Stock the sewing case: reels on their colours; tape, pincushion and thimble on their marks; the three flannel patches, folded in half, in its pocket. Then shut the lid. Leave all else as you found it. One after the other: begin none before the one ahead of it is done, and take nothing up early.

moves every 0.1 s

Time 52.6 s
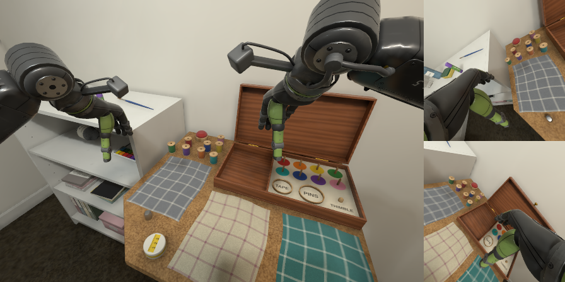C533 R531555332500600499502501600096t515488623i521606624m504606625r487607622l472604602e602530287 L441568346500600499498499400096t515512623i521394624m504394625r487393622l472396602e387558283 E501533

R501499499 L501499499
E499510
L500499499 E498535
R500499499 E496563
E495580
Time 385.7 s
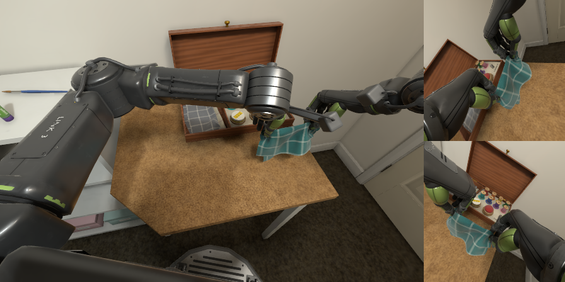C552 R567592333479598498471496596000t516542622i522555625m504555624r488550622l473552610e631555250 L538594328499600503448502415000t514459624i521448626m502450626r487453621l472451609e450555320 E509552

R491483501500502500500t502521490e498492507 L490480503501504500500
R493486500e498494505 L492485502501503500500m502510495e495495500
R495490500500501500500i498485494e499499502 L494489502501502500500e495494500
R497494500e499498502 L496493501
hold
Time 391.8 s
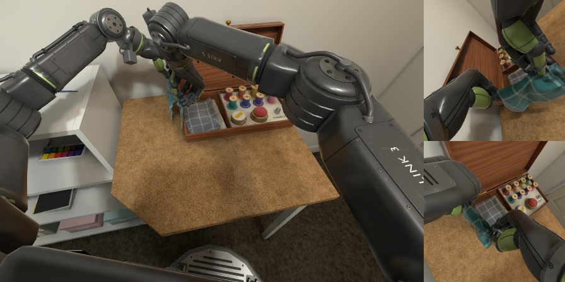C552 R475593359457590491568539562000t516544622i522556625m504554624r488550622l473551610e542545302 L467592386507598518409514461000t513459624i521449626m502450626r487453621l472451609e405562306 E509552

hold
hold
hold
R501499499
hold
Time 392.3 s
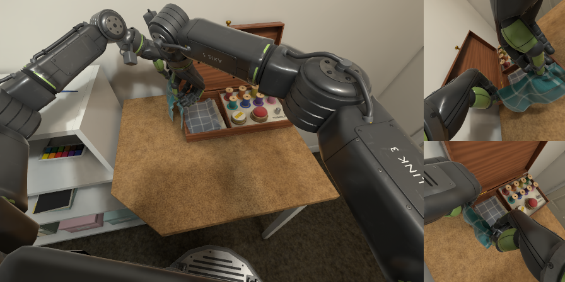C552 R475593359457590492568538562000t516544622i522556625m504554624r488550622l473551610e542545302 L467592386507598518409514460000t513459624i521449626m502450626r487453621l472451609e404562306 E509552

hold
hold
R502499498 L502498499
R503499497 L503498498
hold
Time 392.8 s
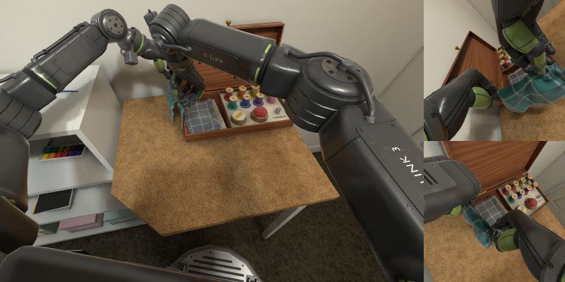C552 R476593359457590492568538562000t516544622i522556625m504554624r488550622l473551610e543545302 L468592386507598518409514460000t513459624i521449626m502450626r487453621l472451609e405562306 E509552

hold
hold
hold
hold
hold
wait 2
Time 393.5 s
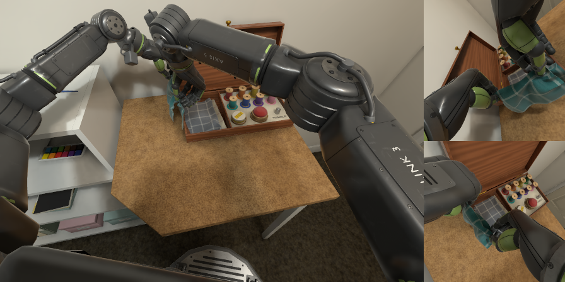C552 R476593359457590492568538562000t516544622i522556625m504554624r488550622l473551610e543545302 L468592386507598518409514460000t513459624i521449626m502450626r487453621l472451609e405562306 E509552

L502499499501502501500
R501499499 L502500499501504501500
R502500499 L502501499502506501500
R502502499 L502502499502507502500
R503502499499500500500 L503503499502509503500
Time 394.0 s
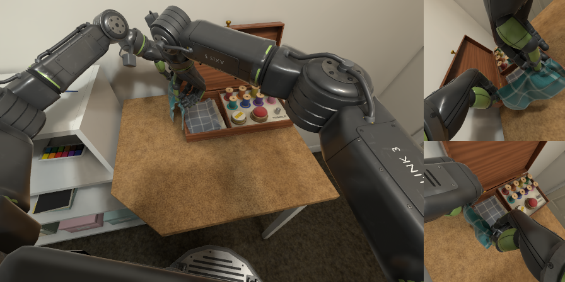C552 R476593359457590492568538562000t516544622i522556625m504554624r488550622l473551610e543545302 L468593386507598520406513468000t513459624i521449626m502450626r487453621l472451609e406562307 E509552

R503502499 L504503500503511503500
R506502499 L506502500503511503500
R509502500 L509502500502510503500
R512501501 L513501501502508503500
R515501501 L515501502502507502500
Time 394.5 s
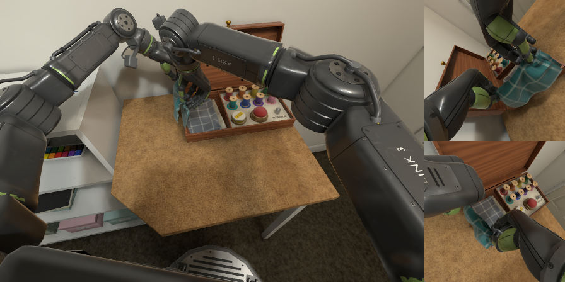C552 R480595359457590491568539562000t516544622i522556625m504554624r488550622l473551610e546546303 L472595387506597523401509487000t513459624i521449626m502450626r487453621l472451609e412563310 E509552

R515501501 L514501501501506502500
R513500501 L513500500501505502500
R509499500 L510500500501504501500
R506499500 L507499500501503501500
R504499499
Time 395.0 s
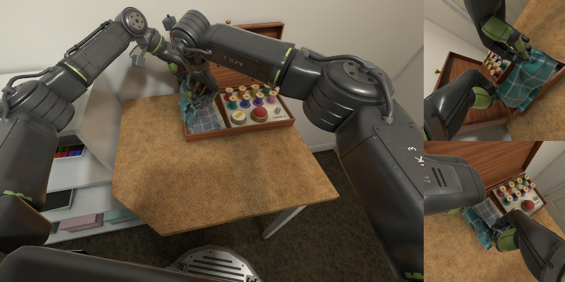C552 R485596361457590491568539562000t516544622i522556625m504554624r488550622l473551610e551547303 L478596388505597524400506497000t513459624i521449626m502450626r487453621l472451609e417563313 E509552

R502499499
hold
hold
L501499499
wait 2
R501500499 L503499499
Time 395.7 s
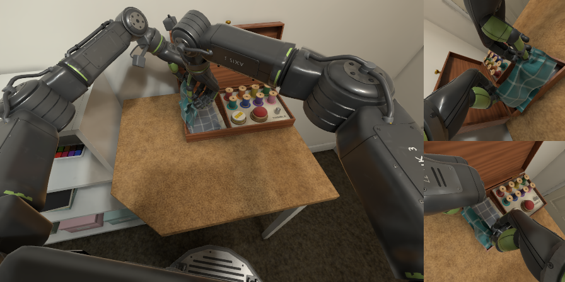C552 R485596361457590491568539562000t516544622i522556625m504554624r488550622l473551610e551547303 L478596388505597524400506496000t513459624i521449626m502450626r487453621l472451609e418563313 E509552

R501501499 L505500499
R501503499 L507501500
R500505499 L509502500500500499500
R500505499 L510502500
R500505499 L510501500e507498503
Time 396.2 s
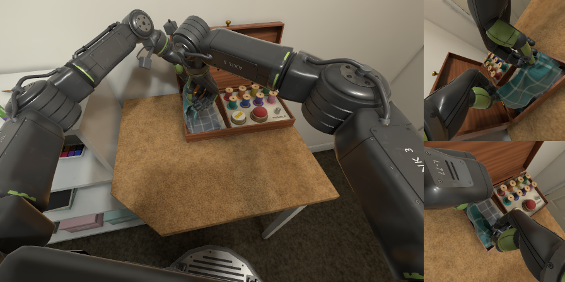C552 R485598361457590491568539562000t516544622i522556625m504554624r488550622l473551610e551548303 L482597389506597524400507496000t513459624i521449626m502450626r487453621l472451609e420563314 E509552

R500503499501500500500 L509500500
R500502499 L506499499500500500500
L503500499
hold
hold
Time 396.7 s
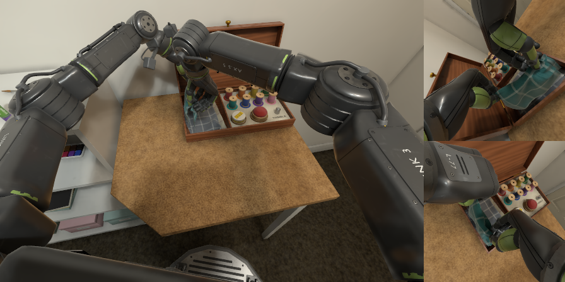C552 R485600361457590491568538562000t516544622i522556625m504554624r488550622l473551610e551549304 L484598389506597524400507496000t513459624i521449626m502450626r487453621l472451609e422563315 E509552

hold
hold
hold
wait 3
R500499498 L499498498
R499499498 L497497498
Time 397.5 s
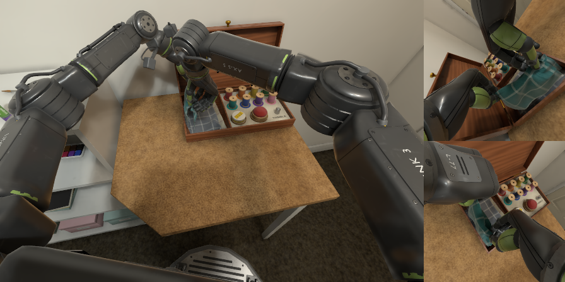C552 R485600361457590491568538562000t516544622i522556625m504554624r488550622l473551610e551549303 L484598389506597524400507496000t513459624i521449626m502450626r487453621l472451609e422563315 E509552

R498498498 L494497497
R497498497 L492497497500500501500
R497500497500499501500 L492499497
R498504498 L494502497
R500507499500500500500 L498506498
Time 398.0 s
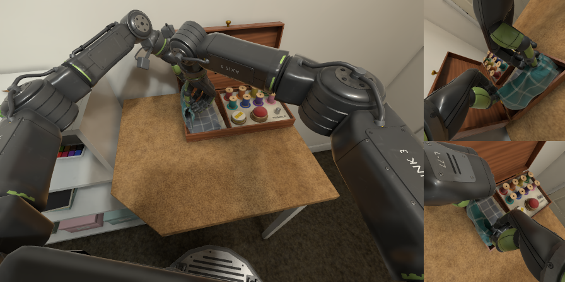C552 R483601360457590491568539563000t516544622i522556625m504554624r488550622l473551610e550549304 L480598388505597524400506496000t513459624i521449626m502450626r487453621l472451609e419563314 E509552

R502509499 L502508500
R505509499 L506509500
R507507500 L509509500
R507506500 L511509500
R506506500 L510508500
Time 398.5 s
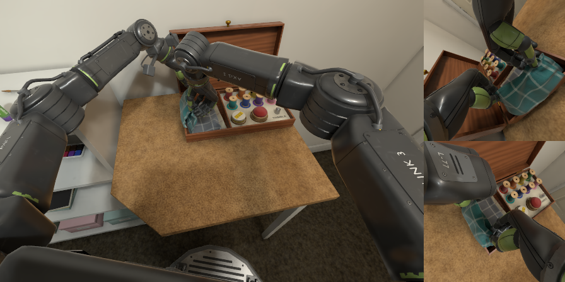C552 R485605361457590491568539563000t516544622i522556625m504554624r488550622l473551610e552552304 L483604389505597524400506497000t513459624i521449626m502450626r487453621l472451609e421565314 E509552

R506506500 L509507500
R507506500 L510507500
R509506501 L510508500
R510506501 L508508500
R511505501 L508507500
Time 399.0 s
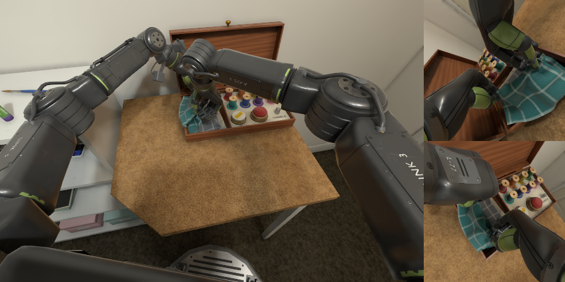C552 R489609362457590491568539562000t516544622i522556625m504554624r488550622l473551610e555554304 L487609390505597524400506496000t513459624i521449626m502450626r487453621l472451609e425568315 E509552

R512505501 L508506500
R512505500 L507506500
R512505501 L507506500
R510505501 L507506500
R509504500 L506505500
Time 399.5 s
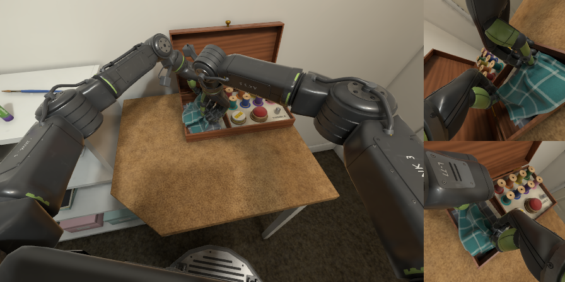C552 R494613363457590491568539563000t516544622i522556625m504554624r488550622l473551610e560556304 L491613390505597524400506497000t513459624i521449626m502450626r487453621l472451609e429569316 E509552

R507503500 L505503500
R505502499 L504501499
R503500499 L502500499
hold
hold
